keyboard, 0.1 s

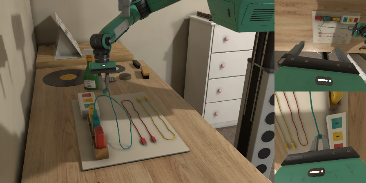R -147 481 1129, 6 98 -20, -96 0 -28, 15. L -40 102 841, 0 100 0, -14 0 99, 110. Base. Camera 591, 0 40 92, 100 0 0

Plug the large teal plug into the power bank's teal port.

R> a1 r2 s6 k7 l2 x15
